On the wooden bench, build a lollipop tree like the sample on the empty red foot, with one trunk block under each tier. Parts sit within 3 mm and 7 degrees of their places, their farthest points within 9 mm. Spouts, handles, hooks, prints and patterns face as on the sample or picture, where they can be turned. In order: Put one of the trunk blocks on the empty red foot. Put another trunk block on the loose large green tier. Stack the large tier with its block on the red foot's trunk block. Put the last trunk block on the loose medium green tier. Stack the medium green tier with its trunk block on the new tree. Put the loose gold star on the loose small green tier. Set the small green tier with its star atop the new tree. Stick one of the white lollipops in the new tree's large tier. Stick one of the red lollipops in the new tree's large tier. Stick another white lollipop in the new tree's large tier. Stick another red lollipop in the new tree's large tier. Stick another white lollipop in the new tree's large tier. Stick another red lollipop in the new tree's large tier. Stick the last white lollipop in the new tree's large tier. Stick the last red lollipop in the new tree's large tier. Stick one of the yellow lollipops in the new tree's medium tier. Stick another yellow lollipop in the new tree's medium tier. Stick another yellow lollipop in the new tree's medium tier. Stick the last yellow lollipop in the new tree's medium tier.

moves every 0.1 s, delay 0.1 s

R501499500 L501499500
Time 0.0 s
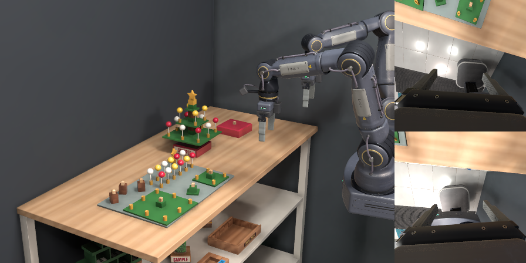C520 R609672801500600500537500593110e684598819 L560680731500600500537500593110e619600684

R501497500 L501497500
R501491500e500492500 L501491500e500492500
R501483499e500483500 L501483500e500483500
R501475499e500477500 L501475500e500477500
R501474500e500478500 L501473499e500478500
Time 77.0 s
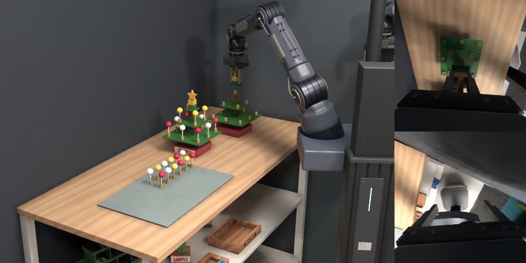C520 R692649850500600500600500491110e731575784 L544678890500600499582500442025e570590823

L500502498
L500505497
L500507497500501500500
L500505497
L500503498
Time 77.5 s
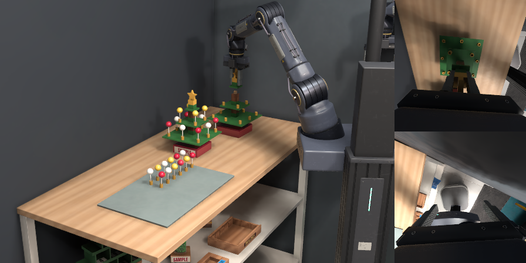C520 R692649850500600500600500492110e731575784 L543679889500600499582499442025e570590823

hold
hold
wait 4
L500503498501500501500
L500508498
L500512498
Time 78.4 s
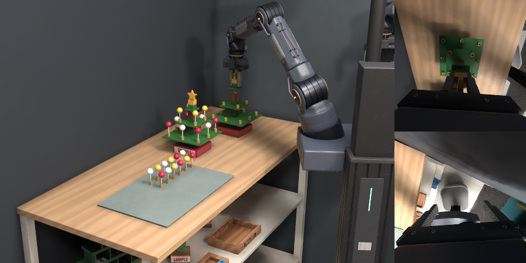C520 R692649850500600500600500491110e731575784 L543681889500600500581500442025e570590823

L501514499
L501516499
L501518498499500499500
L501515499
L501510499
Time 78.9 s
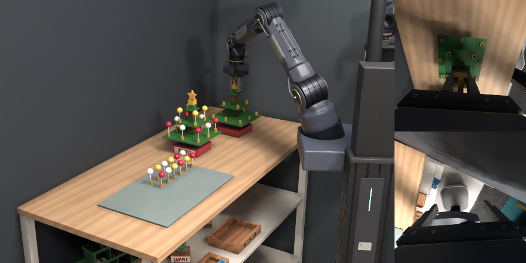C520 R692649850500600500600500492110e731575784 L543687889499600500581501442026e569592825

hold
hold
L501505498500500500500
L500501498500500500519
L500500498
R500499499
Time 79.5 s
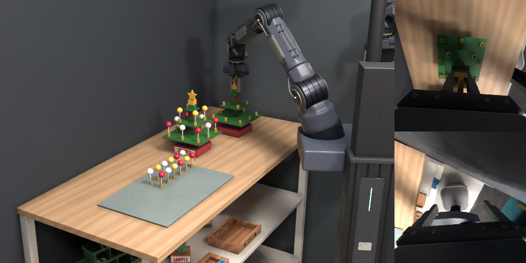C520 R692649850500600500600500491110e731575784 L543687889499600500581500442025e569592825

L501500499501500500500
hold
hold
L501497499
L501491499
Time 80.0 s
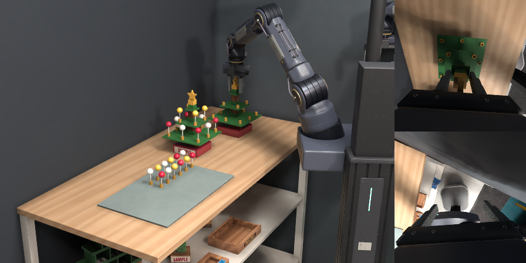C520 R692649850500600500600500492110e731575784 L543688889500600500581500442044e569592825

L500481499
L500465498
L500453494500502500493
L497450487500503500500
L494455478500504500500
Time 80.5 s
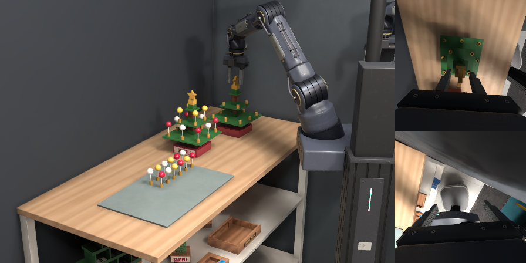C520 R692649850500600500600500492110e731575784 L543675888500600501581501441044e570588820

L491471466500505499500
L488489455500506499500
L486505449501506499500
L485513448501507499500
L485517447500507499500
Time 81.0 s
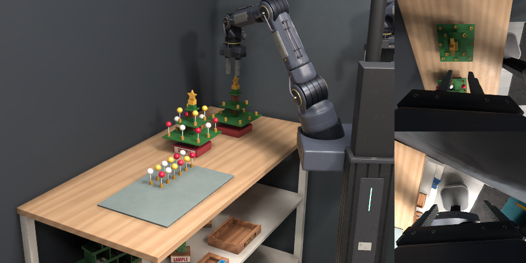C520 R692649850500600500600500492110e731575784 L537664871501600501575500434037e571581804

L484518448500507500500
L484518449500506500500
L483518448501506499500
L482517449501506499500
L480517449500506500500
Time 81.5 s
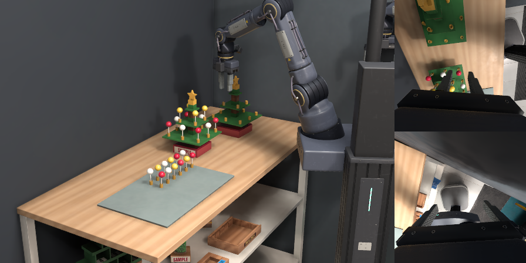C520 R692649850500600500600500491110e731575784 L529673845502600502567500426037e573578792

L479518449500507500500
L478518450500507499500
L476519450501507499500
L474518453501507500500
L471518455500507500500
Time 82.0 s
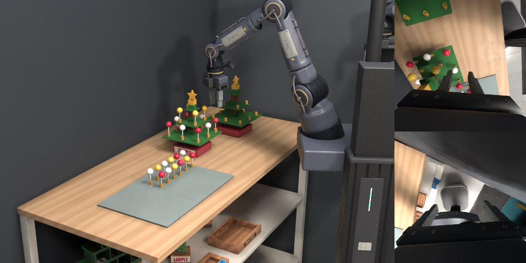C520 R692649850500600500600500491110e731575784 L517683819504600503558500418037e572578791

L468518456500506500500
L465518460500506499500
L460518463501507499500
L459521470501507500500
L460525474501506500500
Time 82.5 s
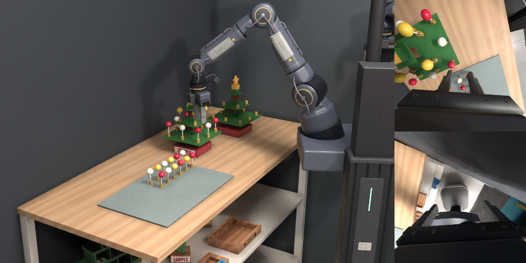C520 R692649850500600500600500492110e731575784 L500692799506600503548500412037e558586797

L468531481500505500500
L477535486
L488529492500502501500
L496519496
L500508499
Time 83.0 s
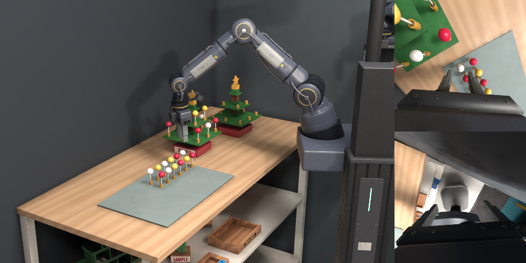C520 R692649850500600500600500492110e731575784 L485707790507600503542500409037e542602798

hold
L501499500
hold
hold
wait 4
L501509499
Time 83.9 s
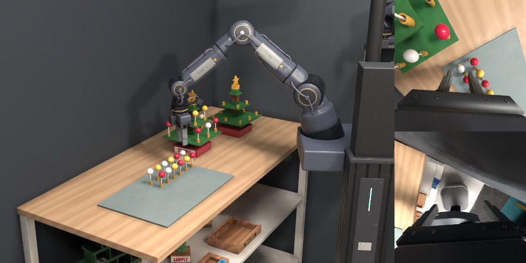C520 R692649850500600500600500492110e731575784 L484710790506600503541500409037e541603798

L502520498
L502529498e488514492
L502531498e487515487
L501522499e490512490
L501512499
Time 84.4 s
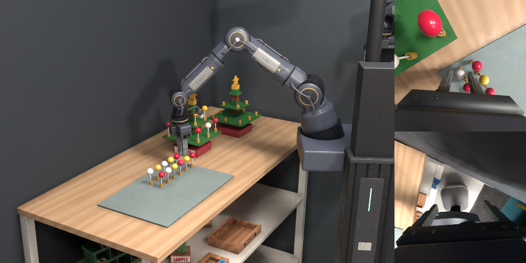C520 R692649850500600500600500492110e731575784 L485722789507600503541500409037e537608796

L500504499
hold
hold
L501499500500500500484
hold
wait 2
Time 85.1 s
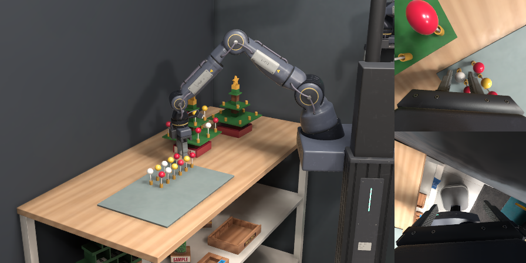C520 R692649850500600500600500491110e731575784 L485724789506600503541500409037e535610795

hold
L501499499500500500497
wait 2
L500492500497500498496
L499485501495500496509
L499479501496500496500
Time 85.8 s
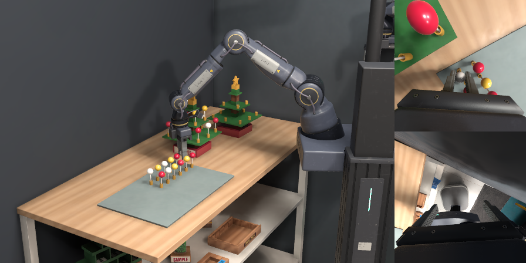C520 R692649850500600500600500491110e731575784 L485724789508600502541499409023e536610795

L501476500
L505462500500501500500
L511451502500503500500
L520446506500506500509
L531453510500507499500
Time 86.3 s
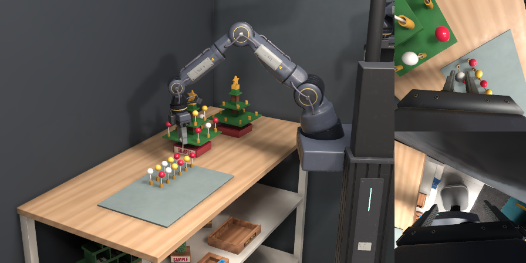C520 R692649850500600500600500492110e731575784 L486707790510599498539494408023e542601796

L542467515500508499500
L550481519500509500500
L553489526500509500500
L551492532500509500500
L545494539500509499500
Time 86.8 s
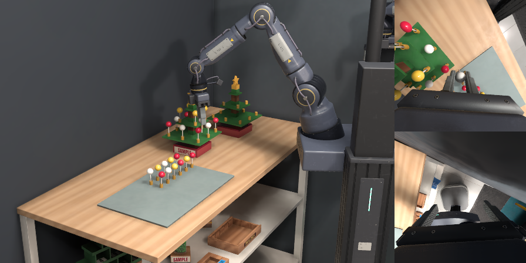C520 R692649850500600500600500491110e731575784 L507692799510599496526494404023e561584793

L537494544500509499500
L530493551500509499500
L524493555500509500500
L518493556501508500500
L514493558501508500500
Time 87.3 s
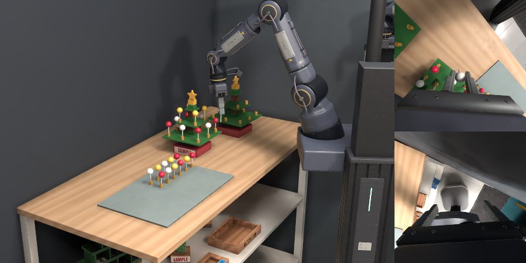C520 R692649850500600500600500492110e731575784 L525689822510599494510493401023e569580792

L510493558501509500500
L507494559500509500500
L504494559500509500500
L501494558500508500500
L499493558501508500500
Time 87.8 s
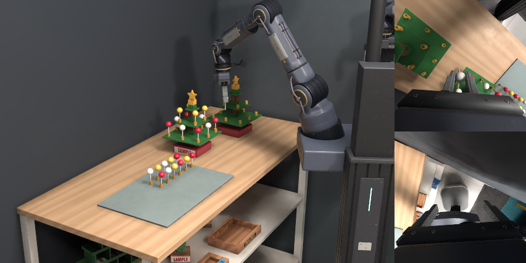C520 R692649850500600500600500492110e731575784 L530686853509599493494493400023e564585804

L498493559501509500500
L496494558501509500500
L495497557500509500500
L495506555500508500500
L495518550501508500500
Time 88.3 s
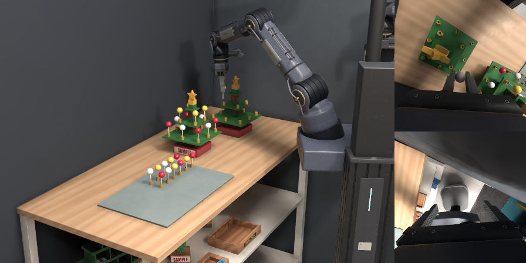C520 R692649850500600500600500491110e731575784 L529683883508599491479493402023e559598823

L496532536501506501500
L497540521501504501500
L499535509
L500522503
L500509500
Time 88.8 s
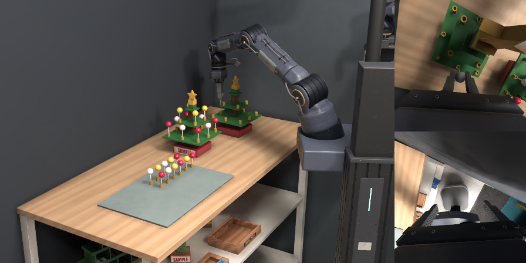C520 R692649850500600500600500492110e731575784 L527699900507599491470493405023e557616839

hold
hold
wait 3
L501498498
hold
hold
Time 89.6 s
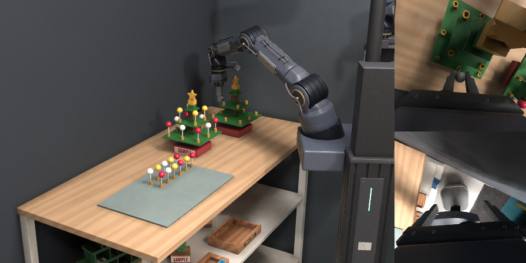C520 R692649850500600500600500491110e731575784 L527701900507599491470494405023e556617839

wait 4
L502502499500500499500
L503505499500500498500
L502508499
L501509499
L501508500497500502500
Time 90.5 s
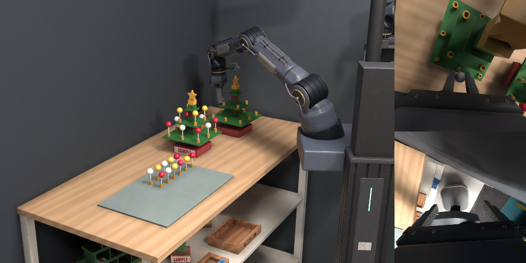C520 R692649850500600500600500492110e731575784 L527704900509599491470494405023e556618839

L501506501495500504500
L502503501495501504500
L501501499498500502500
hold
hold
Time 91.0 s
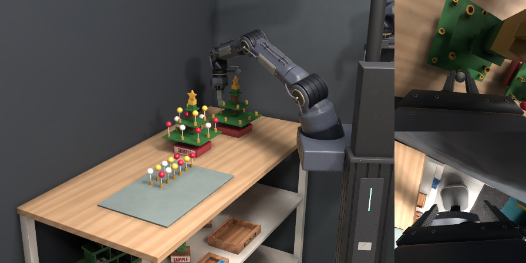C520 R692649850500600500600500491110e731575784 L528707900505599485470487405023e557621843

hold
hold
L501499499500500500514
hold
hold
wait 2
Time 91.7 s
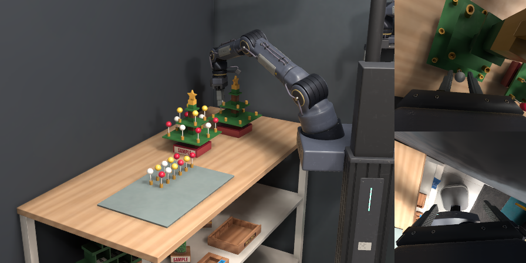C520 R692649850500600500600500492110e731575784 L527707900505599486471488405037e557621843

hold
L501493500
L501485501
L501473496
L501464486500498500500
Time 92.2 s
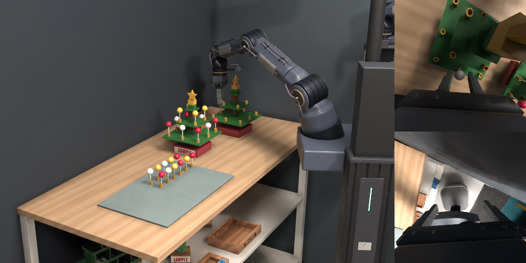C520 R692649850500600500600500492110e731575784 L527703901505599486471488405037e558621842

L500464471501495500500
L500475455501491500500
L499488444501488501500
L499495440501486501500
L498500439502486501500
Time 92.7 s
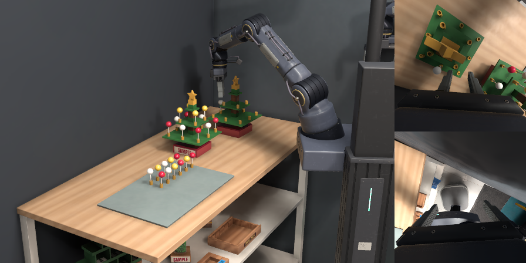C520 R692649850500600500600500492110e731575784 L527691881506599488484489402037e558603828

L498501440502486500500
L497501439501486500500
L496501440501486500500
L495502440501486501500
L493502439501486501500
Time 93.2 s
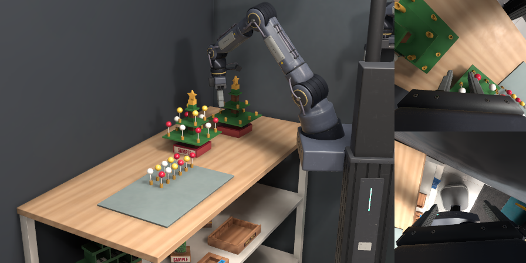C520 R692649850500600500600500491110e731575784 L524692851507599493509492401037e560589808

L492501441501487500500
L491501442502487500500
L489501441502486501500
L487501441501486501500
L483501442501486501500
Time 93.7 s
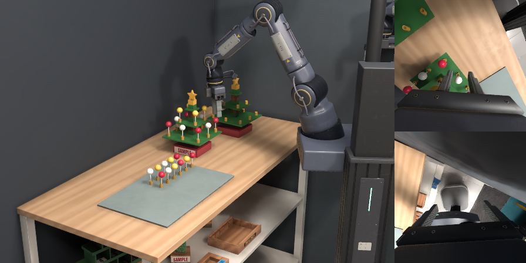C520 R692649850500600500600500491110e731575784 L519694821507600498533496406037e565582795

L479502445501486500500
L474502446501486501500
L468503449501486501500
L465509455502487501500
L465520461502487501500
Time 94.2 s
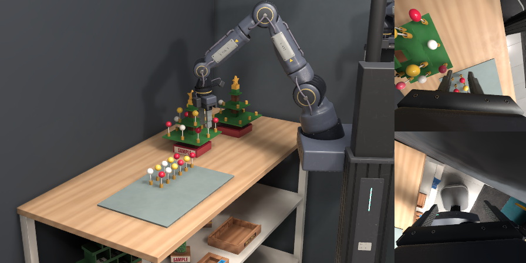C520 R692649850500600500600500492110e731575784 L508695797506600501553498415037e562584792

L472532469501488501500
L481541479501491501500
L491540489500495500500
L497529495500498500500
L500515499500499501500
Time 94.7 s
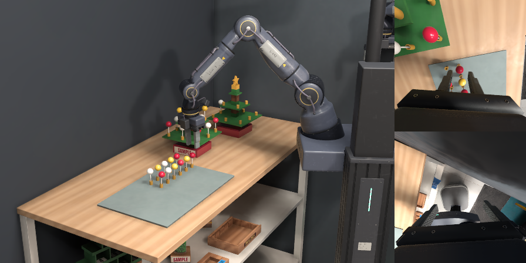C520 R692649850500600500600500491110e731575784 L495711783506600505567500426037e545597792

L501505500
hold
hold
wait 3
L501500500
hold
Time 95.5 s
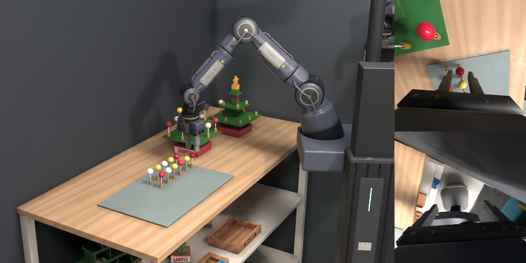C520 R692649850500600500600500492110e731575784 L495715783505600505568500427037e543599792

hold
hold
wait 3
L501512499
L501525499
L501524499
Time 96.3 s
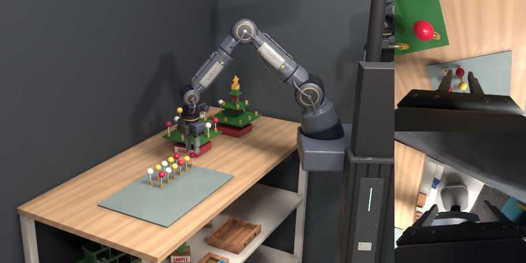C520 R692649850500600500600500491110e731575784 L495719783505600505568500426037e542600792

L500513499
L501503499
hold
hold
L500499500500500500484
hold
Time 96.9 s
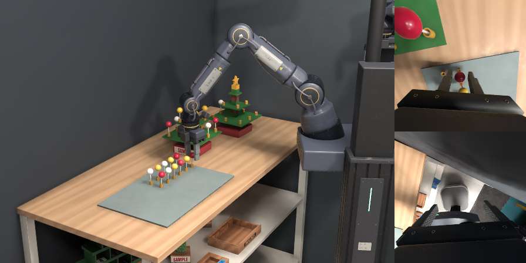C520 R692649850500600500600500491110e731575784 L495724783505600505568500427037e539604792

hold
hold
hold
hold
L501493499499500497500
L500486500497500495496e502499510
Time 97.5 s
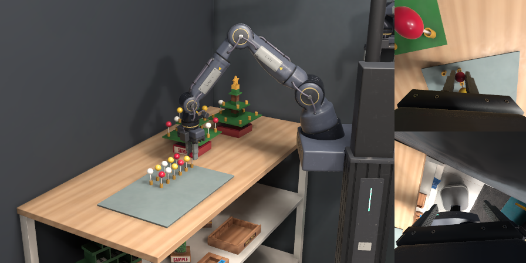C520 R692649850500600500600500492110e731575784 L494724783505600505568500427023e539604792

L500481500497500496509
L502479502
L510471507500502500500
L521466515501503500500
L532471524500504500500
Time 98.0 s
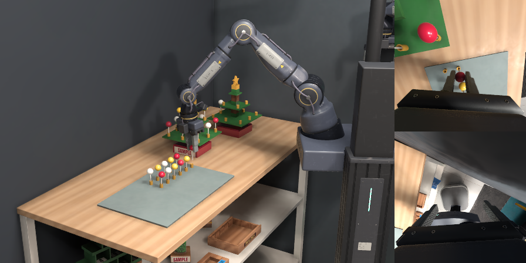C520 R692649850500600500600500491110e731575784 L495714785510600502567495426023e543600795

L539481530500505500500
L543488535500506500500
L543492536500506499500
L541493540500506499500
L536493542500506500500
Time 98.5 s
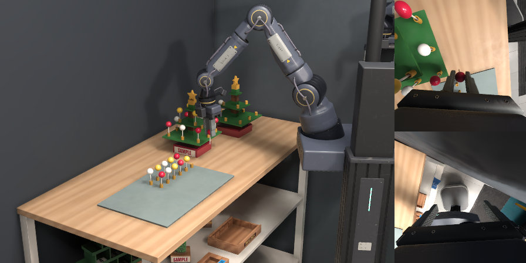C520 R692649850500600500600500492110e731575784 L515705800510600501560495420023e559586796

L533493545501506500500
L529493547501506499500
L523493550500506499500
L517493552500506500500
L509493553500506500500
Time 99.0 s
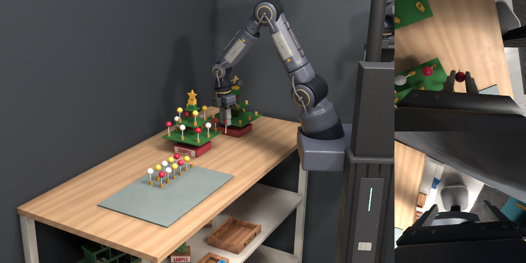C520 R692649850500600500600500492110e731575784 L530702824510599500551494414023e566582797

L504492553501506500500
L497493554501506500500
L492493554501506500500
L487493553500505500500
L483493552500506500500
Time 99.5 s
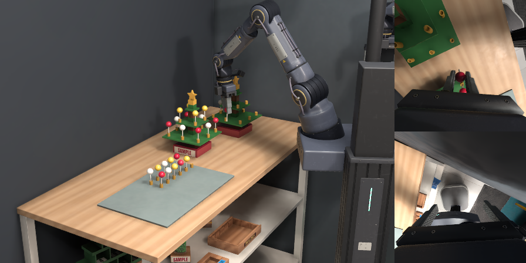C520 R692649850500600500600500492110e731575784 L531698851510599499542494409023e563587808

L479494551501506500500
L478497548501505500500
L478501544501504501500
L481507539501503501500
L488510525
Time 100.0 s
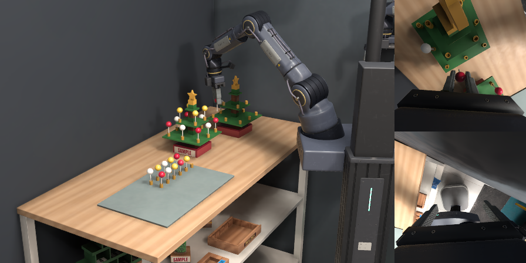C520 R692649850500600500600500491110e731575784 L521697878510599497533494406023e557600825

L494511512
L498506503500500500500
L500502499
hold
hold
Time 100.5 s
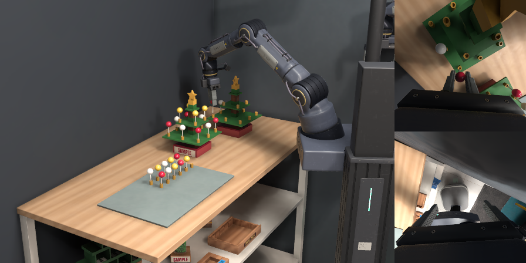C520 R692649850500600500600500492110e731575784 L518701885510599498532494405023e555608830

hold
hold
L500498498
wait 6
L502500499
L503501498499500500500
L503502498
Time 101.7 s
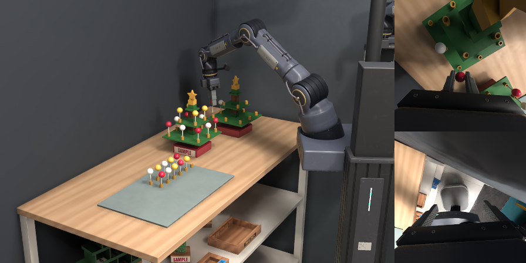C520 R692649850500600500600500492110e731575784 L518701885510599498532495405023e555608830

L502504499
L501507499
L501509499500500499500
L499508499498500497500
L498506500497500495500
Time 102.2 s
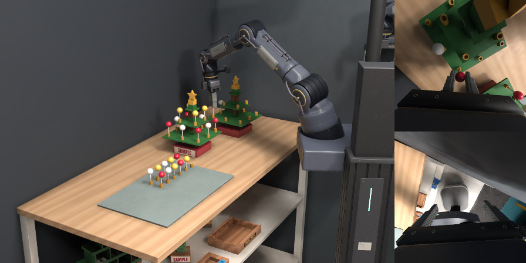C520 R692649850500600500600500492110e731575784 L518704884511599497532493405023e554609831

L499503499497500496500
L501501499
hold
hold
L501499499500500500514
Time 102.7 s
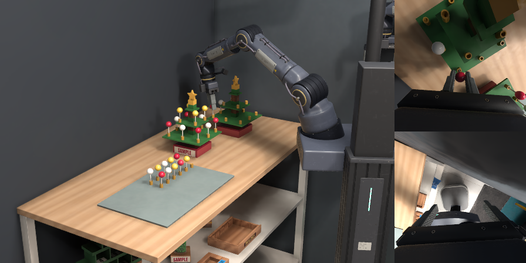C520 R692649850500600500600500492110e731575784 L518706885516599493531488406023e552614833

hold
hold
hold
hold
hold
L500494499
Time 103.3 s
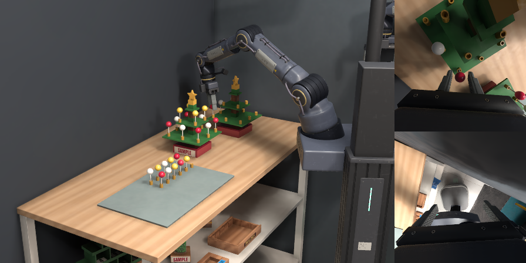C520 R692649850500600500600500492110e731575784 L518706885516598493531488406037e552614833

L500486500
L501472499
L503459494500498500500
L507455483500495500500
L511465469500491501500
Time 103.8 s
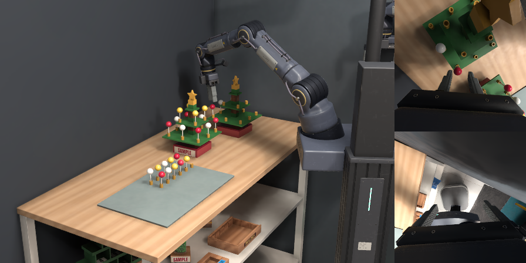C520 R692649850500600500600500492110e731575784 L518694883516599493533488406037e554609831

L515479457500488501500
L517494449500486501500
L517504446500485501500
L515509446500485502500
L513510445500484502500
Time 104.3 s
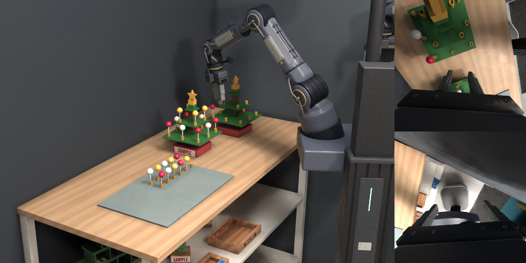C520 R692649850500600500600500492110e731575784 L525689860515599497554490416037e560591814

L510510445500485501500
L506511443500485501500
L503511443500485502500
L498511444500485502500
L494511445500485501500
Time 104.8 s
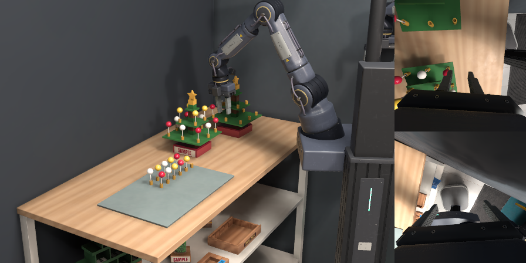C520 R692649850500600500600500492110e731575784 L528695832511599501575492434037e566582799

L489512445500484501500
L485512446500484502500
L480513447500484502500
L475513448499485501500
L470512453500485502500
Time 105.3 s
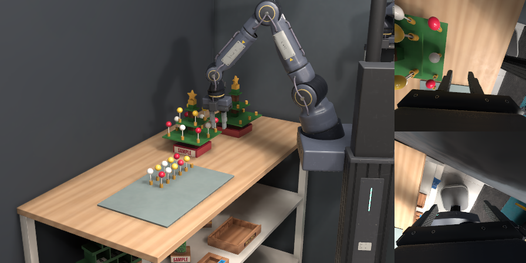C520 R692649850500600500600500491110e731575784 L521701807508600505589494455037e565582794

L467512454500485502500
L464512457500485502500
L460512458500484502500
L458511463500484502500e470527500
L455510464500484502500e469530499
